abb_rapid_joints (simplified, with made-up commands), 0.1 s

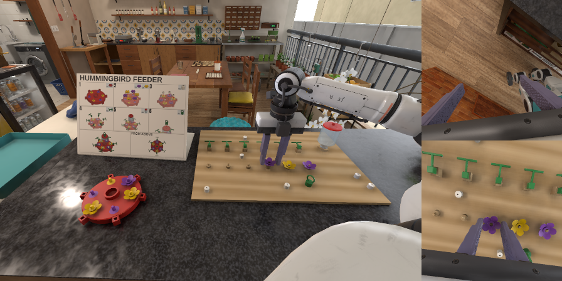R joints 113 91 -107 104 -89 95 -126, 361 -504 45, 0 0 -100, -66 -75 0, 41. L joints 0 128 18 97 131 -100 17, 352 408 278, 0 0 -100, 0 -100 0, 128. Torso joints 370. Base. Head -40 34. Camera 137 -57 437, 63 -53 -56, -65 -76 0
T_ROB_R: MoveAbsJ [112.5,91.1,-106.9,104.0,-89.1,95.3,-125.6], v10, fine, tool0;
T_ROB_R: g_MoveTo 40.6;
T_ROB_L: MoveAbsJ [0.4,128.3,18.3,97.2,131.0,-99.9,17.2], v10, fine, tool0;
T_ROB_L: g_MoveTo 128.0;
Set_torso [369.9];
Set_base [0.0,0.0,0.0];
Set_head [-40.2,34.3];

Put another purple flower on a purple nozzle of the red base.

T_ROB_R: MoveAbsJ [113.9,89.0,-104.2,104.5,-87.2,99.1,-120.9], v200, fine, tool0;
T_ROB_R: g_MoveTo 36.6;
Set_head [-40.1,34.3];
